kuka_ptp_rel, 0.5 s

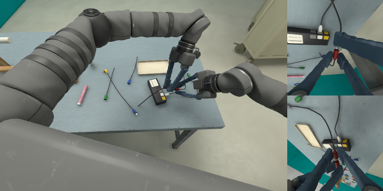R joints 59 50 -74 126 -133 64 123, 461 -51 113, 26 58 -77, -85 -24 -47, 12. L joints 85 6 -95 72 -116 132 -35, 442 -3 135, -51 15 -85, -72 -60 33, 13. Camera 86 17 612, 51 13 -85, 25 -97 0

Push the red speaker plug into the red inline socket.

R: PTP_REL {A1 0.23, A2 -1.08, A3 -0.18, A4 0.90, A5 -2.57, A6 1.62, A7 2.52}
R: GRIP(0.0)
L: GRIP(0.3)
